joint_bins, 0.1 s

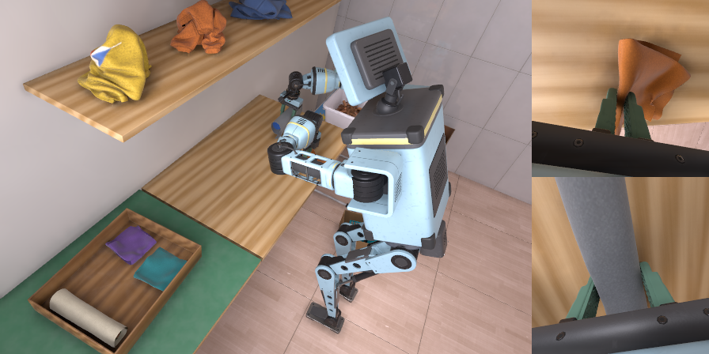R joints 101 44 -83 74 -102 80 120, 609 -337 72, 7 0 -100, 100 0 7, 50. L joints 99 -4 -91 87 72 -83 78, 392 -131 62, -2 -10 -100, -22 -97 10, 11. Torso joints 399. Base. Camera -6 1126 1149, 31 -65 -69, -85 -51 10

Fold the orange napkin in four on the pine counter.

129 129 129 130 129 130 129 102 129 127 129 128 129 126 129 14 128 128 128 128
